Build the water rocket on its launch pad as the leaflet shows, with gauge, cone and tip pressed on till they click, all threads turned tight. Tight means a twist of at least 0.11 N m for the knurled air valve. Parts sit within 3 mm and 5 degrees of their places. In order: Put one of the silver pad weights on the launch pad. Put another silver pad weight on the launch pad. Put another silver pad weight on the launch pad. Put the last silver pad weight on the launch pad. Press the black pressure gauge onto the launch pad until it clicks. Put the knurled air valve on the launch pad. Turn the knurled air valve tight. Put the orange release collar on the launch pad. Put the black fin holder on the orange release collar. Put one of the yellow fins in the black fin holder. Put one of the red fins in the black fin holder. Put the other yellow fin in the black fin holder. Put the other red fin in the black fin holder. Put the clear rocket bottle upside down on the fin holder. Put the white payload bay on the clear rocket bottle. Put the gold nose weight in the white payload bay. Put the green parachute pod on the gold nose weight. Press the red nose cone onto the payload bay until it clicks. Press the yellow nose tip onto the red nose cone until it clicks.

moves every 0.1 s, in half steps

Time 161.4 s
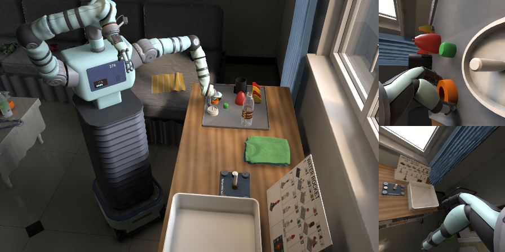C539 R434651527500600500553500415081t513490603i518589604m503590605e349623532 L534806686479585549408500460047t513491605i518432605m503431605e498703683

L498484498
L498462498
L497438486500504500500
L496418462500510500500t500487499i499507499m501505499
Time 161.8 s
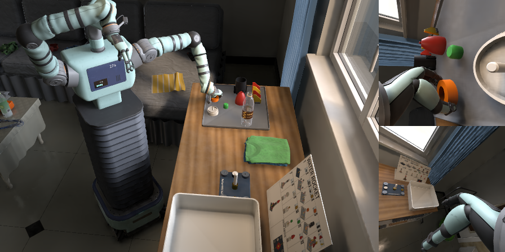C539 R434651527500600500553500415081t513490603i518589604m503590605e349623532 L534801685480585549408500461047t513491604i518432605m503432605e499696682

L494416440500514500500t500489499i499506499
L495426420500518500500t500490499
L494440408500522502500i500505500
L494450402500524502500m500504499
